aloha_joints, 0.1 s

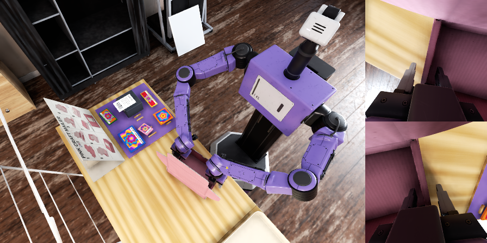R joints 72 29 89 83 -81 -102 73, 544 -139 840, 5 -16 -99, 26 -95 16, 45. L joints 93 22 62 91 -65 -86 110, 481 97 844, -3 17 -99, 27 -95 -17, 45. Torso joints 788. Base. Camera 820 219 2000, -32 -38 -87, -79 62 2
[1.617, 0.377, 1.078, 1.591, -1.136, -1.496, 1.916, 0.48, 1.260, 0.504, 1.550, 1.449, -1.407, -1.774, 1.278, 0.48, 0.788, 0.000, 0.000, 0.000]

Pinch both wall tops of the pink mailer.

[1.669, 0.462, 1.122, 1.688, -1.122, -1.469, 1.901, 0.48, 1.280, 0.552, 1.620, 1.498, -1.307, -1.807, 1.260, 0.48, 0.789, 0.000, 0.000, 0.000]
